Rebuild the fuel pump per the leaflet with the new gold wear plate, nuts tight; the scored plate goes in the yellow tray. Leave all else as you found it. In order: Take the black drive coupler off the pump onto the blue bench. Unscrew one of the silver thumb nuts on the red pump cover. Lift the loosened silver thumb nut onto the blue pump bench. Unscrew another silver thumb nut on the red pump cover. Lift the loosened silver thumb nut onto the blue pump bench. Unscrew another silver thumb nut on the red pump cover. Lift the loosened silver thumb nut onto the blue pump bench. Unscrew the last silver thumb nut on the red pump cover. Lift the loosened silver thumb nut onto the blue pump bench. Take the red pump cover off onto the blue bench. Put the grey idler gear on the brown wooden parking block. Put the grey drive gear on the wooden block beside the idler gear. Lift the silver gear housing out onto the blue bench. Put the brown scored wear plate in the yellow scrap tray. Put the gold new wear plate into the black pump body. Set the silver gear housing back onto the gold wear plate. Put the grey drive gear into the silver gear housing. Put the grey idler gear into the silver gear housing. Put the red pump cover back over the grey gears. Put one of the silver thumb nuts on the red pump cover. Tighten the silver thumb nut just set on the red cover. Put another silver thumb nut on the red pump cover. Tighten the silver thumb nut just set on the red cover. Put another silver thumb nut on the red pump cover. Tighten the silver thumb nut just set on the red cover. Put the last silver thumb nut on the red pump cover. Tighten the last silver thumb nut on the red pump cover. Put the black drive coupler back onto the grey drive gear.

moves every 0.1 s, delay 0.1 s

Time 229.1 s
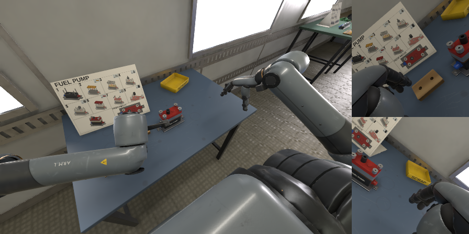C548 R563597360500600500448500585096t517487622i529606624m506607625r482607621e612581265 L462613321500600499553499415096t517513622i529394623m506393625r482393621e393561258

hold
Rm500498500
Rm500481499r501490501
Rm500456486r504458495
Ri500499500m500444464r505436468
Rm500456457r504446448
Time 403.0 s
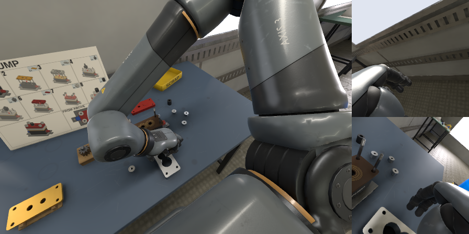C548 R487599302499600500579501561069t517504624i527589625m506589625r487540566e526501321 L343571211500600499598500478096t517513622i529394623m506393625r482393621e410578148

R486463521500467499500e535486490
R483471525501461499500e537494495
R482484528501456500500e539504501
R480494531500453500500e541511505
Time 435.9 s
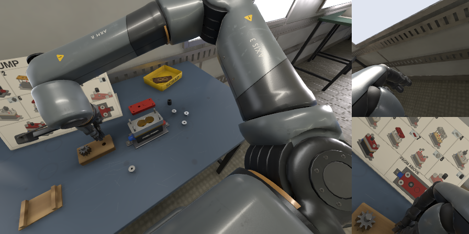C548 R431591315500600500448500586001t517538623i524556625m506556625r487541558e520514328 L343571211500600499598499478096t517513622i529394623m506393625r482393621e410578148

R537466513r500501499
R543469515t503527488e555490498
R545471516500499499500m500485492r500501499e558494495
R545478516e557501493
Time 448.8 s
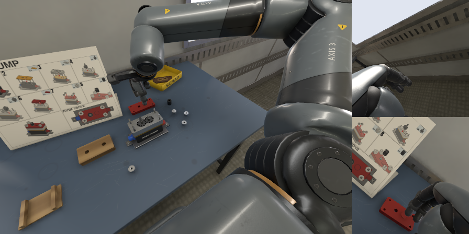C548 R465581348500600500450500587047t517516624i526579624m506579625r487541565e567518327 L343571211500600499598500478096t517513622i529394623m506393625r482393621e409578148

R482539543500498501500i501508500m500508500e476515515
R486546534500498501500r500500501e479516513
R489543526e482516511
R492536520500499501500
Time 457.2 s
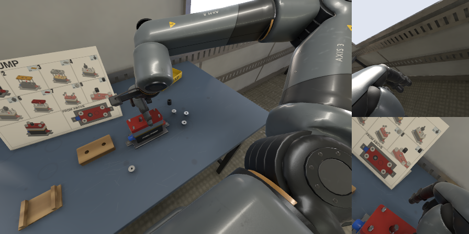C548 R469584330500600499445501583071t517487622i529605624m506544577r487540567e570517325 L343571211500600499598500478096t517513622i529394623m506393625r482393621e409578148

R501499501500501500500t500503501i499492502
R504499504500507500500t500508502i499487502
R507498508500516500500t500511502i499484501
R513497513500530500500t500510501i499488500e488492502
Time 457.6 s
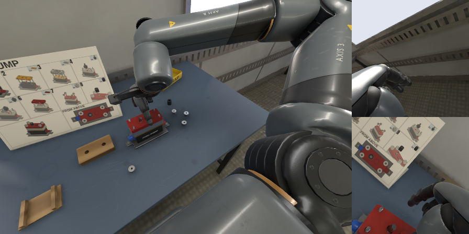C548 R470583331500600498451501587062t517492623i528596625m506544575r487540567e570517325 L343571211500600499598500478096t517513622i529394623m506393625r482393621e409578148

R518496519500542499500t499511500i499490500e481489503
R521495523500549499500t500510500i499489500
R523495525500554499500t500511500i499489500
R524494526501555499500t500511500i499489500
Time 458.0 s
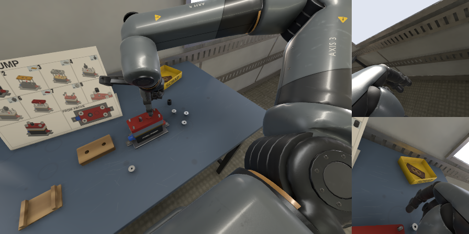C548 R478582340499600498513502599042t517505624i527581625m506544575r487540567e564514327 L343571211500600499598500478096t517513622i529394623m506393625r482393621e410578148

R525495527501556498500t500510500e479499507
R525495526500556498500t500509500i500494500e480495503
R524495525500554499500t500508500i500495500e481487497
R521496523500548499500t500508500e484485495
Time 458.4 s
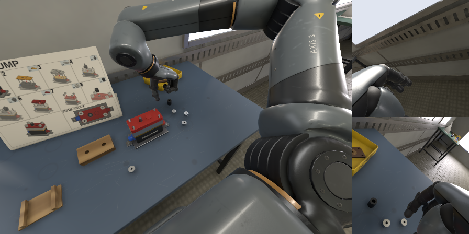C548 R489579351499600499582501557025t517516624i526572625m506544575r487540567e555513329 L343571211500600499598500478096t517513622i529394623m506393625r482393621e410578148

R518498519500540499500t500503499i499492498m500500499r500500499e488494499
R513508514500529499500i500499500m500499500r500499500e493504504
R509521509500519499500t500502499i500498499r500499500
R504536505500509500500t499502500i500504500m500500501r500500501
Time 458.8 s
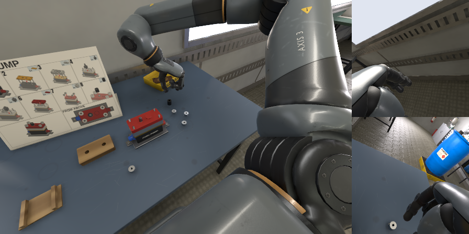C548 R496581358500600500600500507018t517521623i525566625m506544575r487540566e550511328 L343571211500600499598500478096t517513622i529394623m506393625r482393621e410578148

R501548502i500502500
R500548500t500501501m500501500r500501500
R500542499500500500500
R501530499
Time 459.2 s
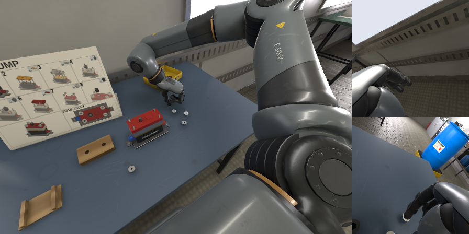C548 R496601359500600500600500502017t517523624i526569625m506544575r487540567e547518333 L343571211500600499598500478096t517513622i529394623m506393625r482393621e410578148

R501519500
R500509500
hold
hold
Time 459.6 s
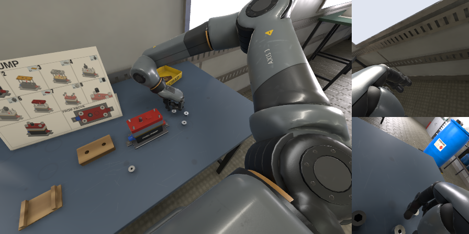C548 R496608359500600500600500502017t517523624i526569625m506544575r487540567e545522335 L343571211500600499598500478096t517513622i529394623m506393625r482393621e410578148

hold
R500502500
R500506500501500500500
R501510500e497500500
R501512500t500504499i500498500
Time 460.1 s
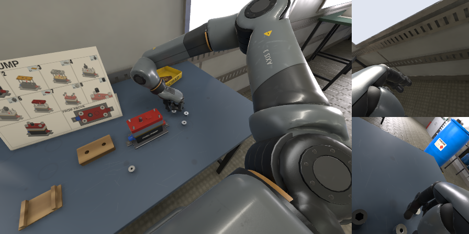C548 R496610359500600500600500502017t517523624i526569625m506544575r487540567e545522335 L343571211500600499598500478096t517513622i529394623m506393625r482393621e410578148

R500509500t500506499i499493500
R500505500t500506500i499491500
R500502500i500496500
R500500500500499501500t500500501i500498500
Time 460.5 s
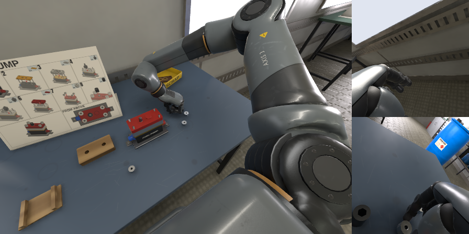C548 R497613359500600500600500502009t517528623i525563625m506544575r487540567e543523335 L343571211500600499598500478096t517513622i529394623m506393625r482393621e410578148

R500500500t501505498i500494498m500500499r500500499
R500500500500500500500t501512496i499487495m500500497r500500497
Rt502519494i499482493
Rm500500497r500500497
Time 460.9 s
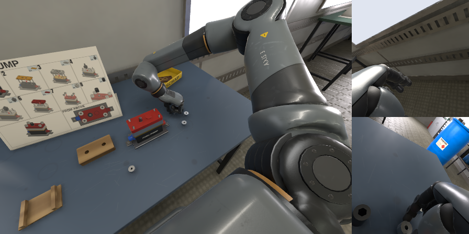C548 R496613359499600501600501502007t516529623i525561624m506544573r487541565e544523335 L343571211500600499598500478096t517513622i529394623m506393625r482393621e409578148

R500498500m500500497r500500497
R500491500i499483494m500500497r500500497
R500482500t505517495m500500497r500500497
R499471499500498500500m500500497r500500497
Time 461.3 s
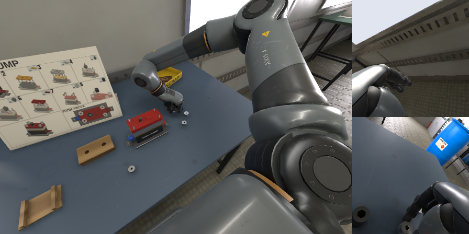C548 R496610359499600501600501502006t514530623i525560624m506544570r487541561e544522335 L343571211500600499598500478096t517513622i529394623m506393625r482393621e410578148

R498462498500495500500
R494459495500489500500m500500497r500501497
R490461491500482499500
R483465487500471499500
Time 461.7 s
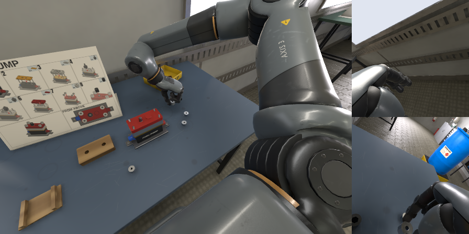C548 R494595358499600500599501515006t515530623i525560624m506544567r487541558e548516332 L343571211500600499598500478096t517513622i529394623m506393625r482393621e409578148

R478470484500461500500t506518494m500500497r500501499e504480488
R475477481500455500500e506481488
R473482478500451500500e510486489
R472488478500448500500e513492491
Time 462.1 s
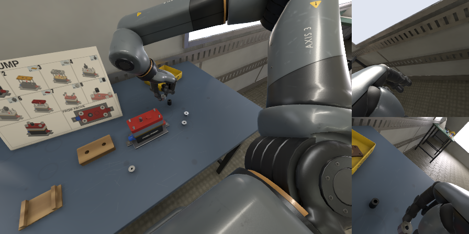C548 R485583350499600500573500568006t516530623i525561625m506544564r487542557e550508327 L343571211500600499598499478096t517513622i529394623m506393625r482393621e410578148

R471492478500447500500e516496493
R471494478500447500500e518500495
R471495478500447500500e521504497
R472495478499448501500e521507498
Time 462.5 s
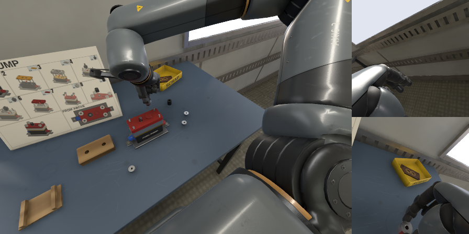C548 R472579341500600500503500600006t516530623i525561625m506544563r486542557e556506324 L343571211500600499598499478096t517513622i529394623m506393625r482393621e410578148

R472495479499449501500e519509499
R475496482499455501500
R479498484499462501500
R484505489499472501500
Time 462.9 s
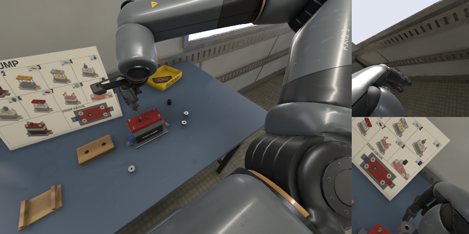C548 R461577332501600500436500577006t516530623i525561625m506544563r486542557e563509324 L343571211500600499598500478096t517513622i529394623m506393625r482393621e409578148

R489512493499480501500
R494515496499489501500
R498514499
R500509500
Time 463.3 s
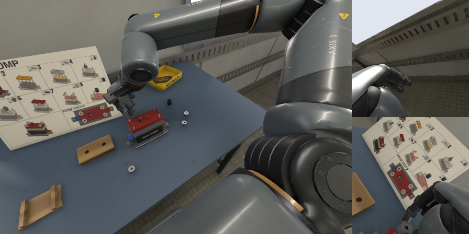C548 R457582329500600500419500558006t516530623i525561625m506544563r486542557e563513326 L343571211500600499598500478096t517513622i529394623m506393625r482393621e410578148

hold
hold
hold
R500502500499500502500
R500503500499500503500
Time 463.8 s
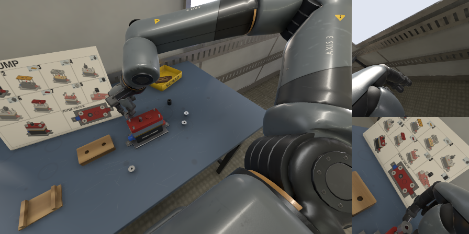C548 R457583329500600500419500559006t516530623i525561625m506544563r486542557e563514327 L343571211500600499598500478096t517513622i529394623m506393625r482393621e410578148

R501503500
R501503500t506517495i499482493m500501500r500501500
R500503500
R500504500
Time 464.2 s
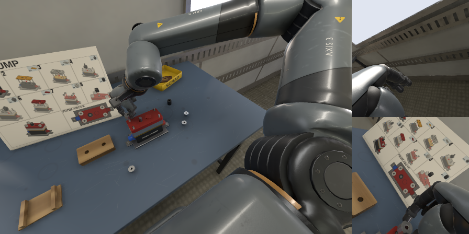C548 R457585329497600499419498559006t516530623i525561625m506545563r486542557e564514327 L343571211500600499598500478096t517513622i529394623m506393625r482393621e409578148

R500504500
R500504500
R500503500
R500503499
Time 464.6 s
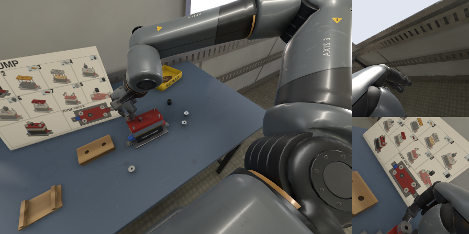C548 R457586329497600499419498559007t517530623i525561625m506545563r486543557e563515327 L343571211500600499598500478096t517513622i529394623m506393625r482393621e410578148

R500503499
R500503500e500498500
Re499497499
hold
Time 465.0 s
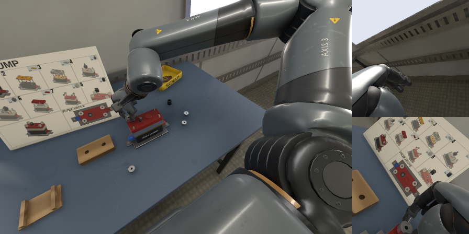C548 R457588329497600499419498559007t517530623i525561625m506545563r486543557e563515327 L343571211500600499598500478096t517513622i529394623m506393625r482393621e410578148

hold
hold
R501501499500517498500t504523492i498478490
R501501499500536497500t504524491i498477489
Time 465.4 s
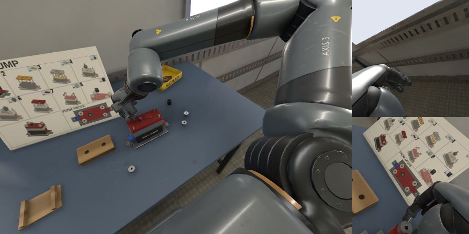C548 R457588329498600499421499561007t517530623i525561625m506545563r486543557e563514327 L343571211500600499598500478096t517513622i529394623m506393625r482393621e409578148

R501500499500548497500i498476489e453479499
R501500499500555499500
R501500499501558499500
R501500498501558499500e442493495
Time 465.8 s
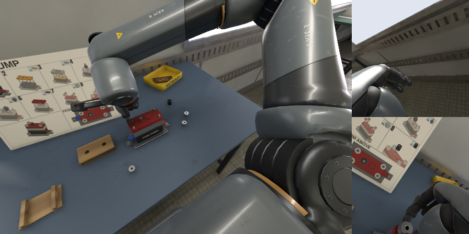C548 R457588328499600499482501598006t515530623i525560624m506545563r486543557e546507327 L343571211500600499598500478096t517513622i529394623m506393625r482393621e410578148

R500500498500558499500
R500500498500558499500t508524491
R500500498500557499500e462511496
R499500498500557499500e468508494
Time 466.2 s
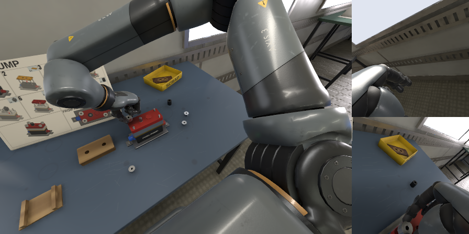C548 R457588327499600499563501578006t515530623i525560624m506545563r486543557e524507325 L343571211500600499598500478096t517513622i529394623m506393625r482393621e410578148

R499499499500557500500e475507495
R498499499500557500500
R498500500500557500500
R498500501499557500500e501515509
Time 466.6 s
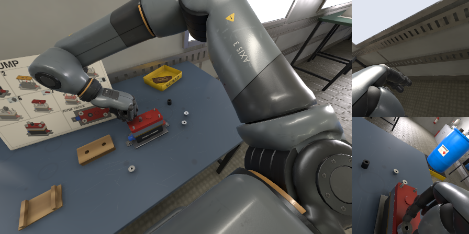C548 R457588327500600500600500503006t516531623i525560624m506545563r486543557e513511324 L343571211500600499598500478096t517513622i529394623m506393625r482393621e410578148

R498499501500556501500
R498499501500557501500
R498500502499557501500
R499499502499557501500
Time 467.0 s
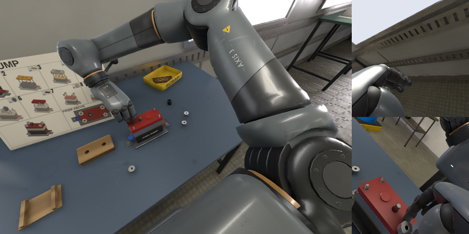C548 R456588327500600501569500427006t516531623i525561624m506545563r486543557e516517329 L343571211500600499598500478096t517513622i529394623m506393625r482393621e410578148

R499499503500558501500
R499500503500557501500
R500499503500558501500
R500499503500557501500
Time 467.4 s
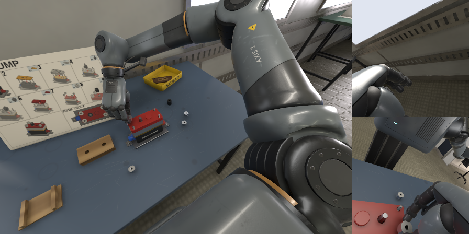C548 R455588328501600500490501401006t516531623i525561624m506545563r486543557e532518333 L343571211500600499598499478096t517513622i529394623m506393625r482393621e410578148

R501499502500557501500e549487490
R501499502501556501500
R502499502501551501500
R502499501500543501500t506518494i499482492e530492488
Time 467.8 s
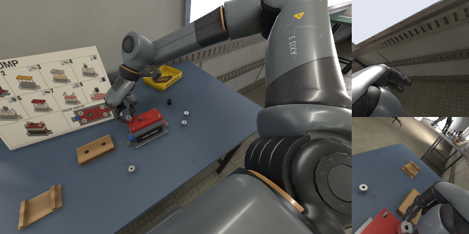C548 R455588328502600500419501441006t516531623i525561624m506545563r486543557e551513329 L343571211500600499598500478096t517513622i529394623m506393625r482393621e409578148

R501499501500526501500t502506499i499494498
R501499500501510501500t500499500i500501500
Rt500499500i500501500
Rt500498500i500501500
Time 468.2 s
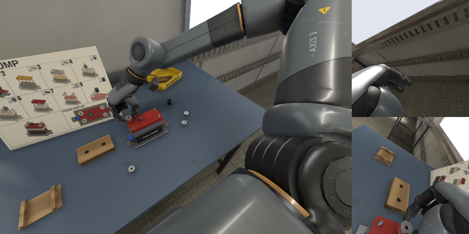C548 R456588329501600499404501471008t516529623i525562625m506545563r486543557e559510326 L343571211500600499598500478096t517513622i529394623m506393625r482393621e409578148

R500500500t500498500i500502500
Rt501495500i501505500m500499502r500499501
Ri501506500m500499505r500499505
Rt501497500i501504500m500500506
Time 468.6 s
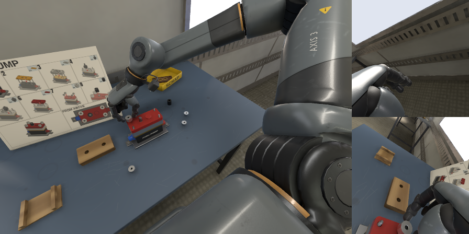C548 R456588329501600500404501470013t516526623i525566625m506545564r486543557e559510326 L343571211500600499598500478096t517513622i529394623m506393625r482393621e409578148

R500499500500497500500m500500506r500499505
R500495500500482500500m500500506r500499505
R499491500500465500500m500499505
R499491500500453500500m500499504r500499504
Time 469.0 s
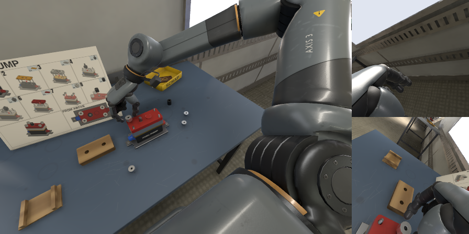C548 R456586329501600500411501454016t517524623i525569625m506544572r487541564e558512327 L343571211500600499598500478096t517513622i529394623m506393625r482393621e409578148

R498495499500446500500m500500502
R499498498499443500500
R499499497500442500500
R500500498500442500500e449505501
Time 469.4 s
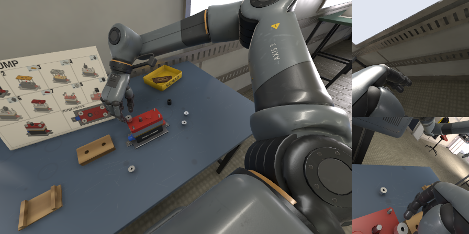C548 R455584328500600500472500404016t517524623i525569625m506544575r487540567e544518333 L343571211500600499598500478096t517513622i529394623m506393625r482393621e410578148

R501500498500443499500
R501500498501442499500
R501500498501443499500
R501499499501443499500e469494488
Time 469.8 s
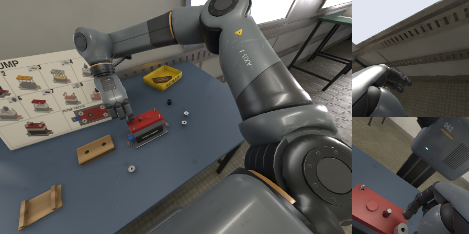C548 R456585327499600499555500416016t517524623i525569625m506544575r487540567e524521333 L343571211500600499598500478096t517513622i529394623m506393625r482393621e410578148

R502500499502443500500e476485485
R502500499502442500500e483472479
R503499500501443499500e490467477
R503499501501443499500
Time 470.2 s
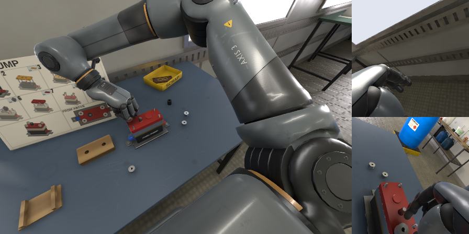C548 R456585327499600499599501486016t517524623i525569625m506544575r487540567e514515326 L343571211500600499598500478096t517513622i529394623m506393625r482393621e410578148

R503500501501443500500e510478490
R502500502501443500500
R502499502501443500500
R501499502500442500500
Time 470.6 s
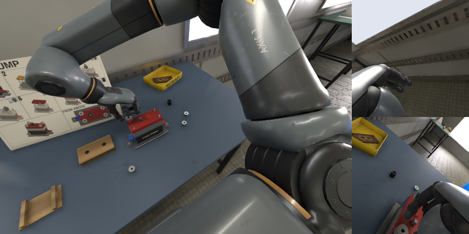C548 R457585327500600499575501566016t517524623i525569625m506544575r487540567e517505322 L343571211500600499598499478096t517513622i529394623m506393625r482393621e410578148

R501499502500443501500
R500500502500443501500
R500500502500443500500
R500501501500444500500
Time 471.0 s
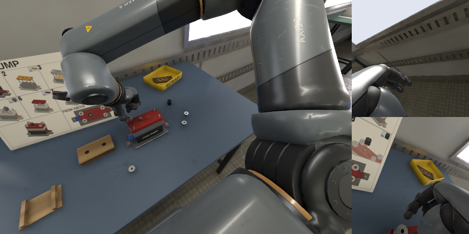C548 R457585328500600499499501600016t517524623i525569625m506544575r487540567e535503324 L343571211500600499598499478096t517513622i529394623m506393625r482393621e410578148

R500503501500444501500
R499507501500449501500e546521503
R499510502499458501500t500502500i500498500e533519502
R499508501499475501500t500504500i499495500
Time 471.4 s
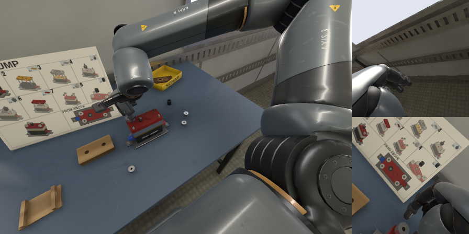C548 R457587329501600500428500569016t517524623i525569625m506544575r487540567e556510326 L343571211500600499598500478096t517513622i529394623m506393625r482393621e409578148

R500503501499491501500
R500501500t500503500i499495500
Rt500503500
hold
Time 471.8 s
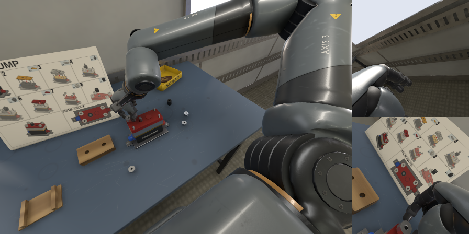C548 R457588329500600500418500558010t517527623i525563625m506544575r487540567e561513327 L343571211500600499598500478096t517513622i529394623m506393625r482393621e410578148

R500500500500503500500t500499500
R501500500500518500500t501508498i499490497m500500499r500500499
R501500499500535500500t502517495i499481493m500500497r500500497
R501500498500548499500t503524492i498475489e456480498
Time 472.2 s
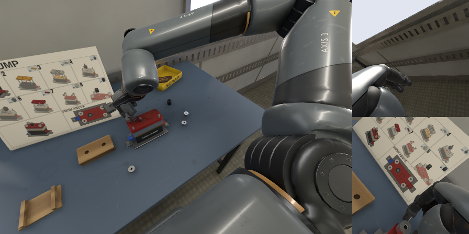C548 R457588329500600499430501572007t517529623i525562625m506544574r487540566e559512327 L343571211500600499598500478096t517513622i529394623m506393625r482393621e409578148

R501500498500555499500m500500497r500500497
R501500498501557500500t505523492i498476489m500500497r500500497
R501500498501557500500i498478490m500500497r500500497e444492493
R500499498500558499500t507520493i498480491m500500497r500500497
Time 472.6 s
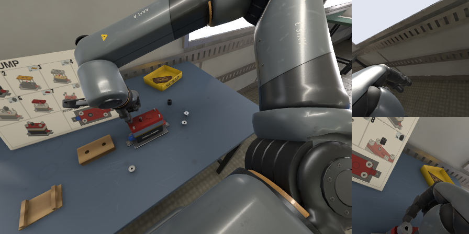C548 R457588328499600499503501600005t513530623i525560624m506544570r487541562e539505326 L343571211500600499598500478096t517513622i529394623m506393625r482393621e410578148

R500499498500558499500t507518495i499482493m500500497r500500497
R499500499500557499500t507516496i499484494m500500497
R499500499500557499500t507513497i499486495m500500497r500501497e469514499
R498500499500557499500t507511497i499489496m500500497e475511498
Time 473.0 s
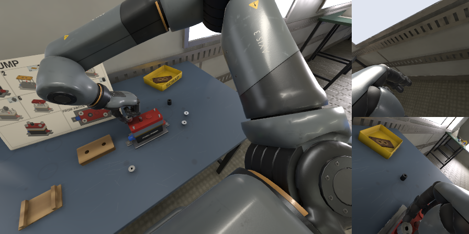C548 R457588327499600500577501563006t514530623i525560625m506544567r487541559e520507324 L343571211500600499598500478096t517513622i529394623m506393625r482393621e410578148

R497500500500558500500t506509498i499492497e481509498
R497500501500558500500t505507499i499493498m500501498r500501499
R497500501500558500500t505508498i499491497e500514508
R498500502500557501500t505510498i499489496r500501499
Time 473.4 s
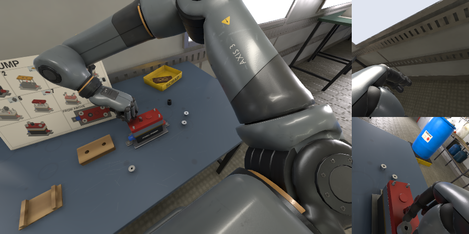C548 R456588327500600500599500483007t516529623i525561625m506545564r487542557e512512325 L343571211500600499598500478096t517513622i529394623m506393625r482393621e410578148

R498500503500558501500t504509498
R498500504499558500500
R499500504499558500500i499488496
R499500504500558501500t504510497i499487495
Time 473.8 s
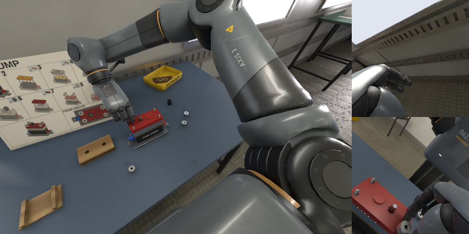C548 R455588327501600501552500415007t516530623i525562625m506545563r486543556e518517330 L343571211500600499598500478096t517513622i529394623m506393625r482393621e410578148

R500500504500558501500
R501500504499558501500
R501500504499559501500t504512496i499484494e551490496
R501500503500558501500t504517495i498480492e549486490
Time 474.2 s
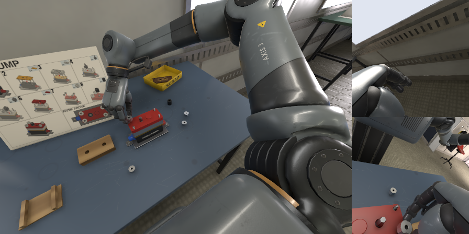C548 R455588328501600500470501405007t517530623i525562625m506545563r486543556e537517333 L343571211500600499598499478096t517513622i529394623m506393625r482393621e410578148

R502500503500557501500t504519494i498478491
R502500502500552501500t504520494i498477491e540493488
R502500502500544501500t504515496i499483494e531496490
R501500502500527501500t502505499i500494498
